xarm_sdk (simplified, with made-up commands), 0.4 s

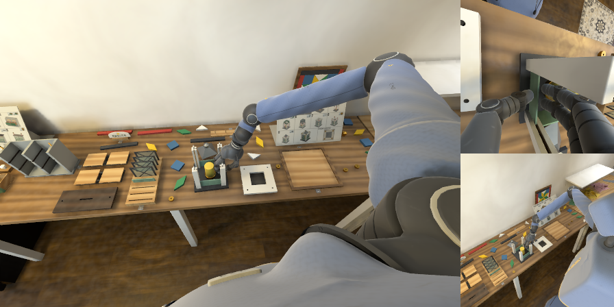R 675 -237 76, 9 36 -93, 26 89 37, 13, tips 0 -18 177, 15 17 178, -15 17 178. Base. Camera 128 -39 903, 58 -26 -77, -40 -91 0
arm.set_servo_cartesian([674.5, -236.8, 75.9, 158.1, -0.5, 164.1])
arm.set_gripper_position(71)
arm.move_thumb(0.0, -18.3, 176.6)
arm.move_index(15.2, 17.0, 178.2)
arm.move_middle(-15.2, 16.9, 178.2)
base.move(0.0, 0.0, 0.0)

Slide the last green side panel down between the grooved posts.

arm.set_servo_cartesian([675.0, -236.8, 164.0, 163.4, -0.4, 164.0])
arm.set_gripper_position(73)
arm.move_thumb(0.0, -18.4, 176.6)
arm.move_index(15.2, 16.8, 178.2)
arm.move_middle(-15.2, 16.7, 178.2)
